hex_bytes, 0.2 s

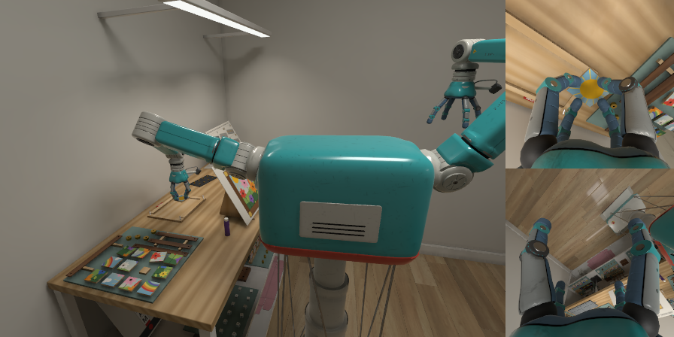R 667 190 895, 0 100 0, -98 0 20, 126, tips 0 -73 123, 72 0 123, 0 72 123, -72 0 123. L -347 528 1097, 0 100 -1, 88 0 -48, 37, tips 0 24 123, 26 0 123, 0 -26 123, -27 0 123. Base. Camera 654, -1 35 94, 100 4 0

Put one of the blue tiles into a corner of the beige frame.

7F2800803800800800000800800800800800800800800800800800800803802802800800800D3180080080080080080080080080080080080095381179C
